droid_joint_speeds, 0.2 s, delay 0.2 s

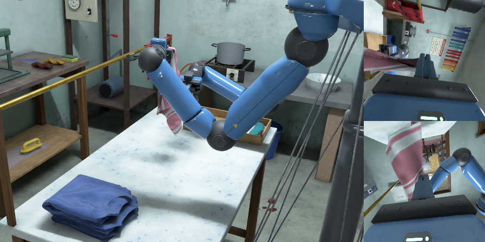R joints -2 19 94 81 -98 -68, 515 18 250, -11 98 -19, -99 -11 1, 2. L joints 8 28 110 82 -88 -131, 575 60 431, 25 -97 -7, 2 -7 100, 2. Torso joints 670. Base. Camera -28 1345 759, 35 -85 -39, -92 -39 5

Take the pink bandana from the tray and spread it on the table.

[0.00, 0.00, 0.00, 0.00, 0.00, 0.00, 1.00, 0.00, 0.00, 0.00, 0.00, 0.00, 0.00, 1.00, 0.000, 0.000, 0.000, 0.00]
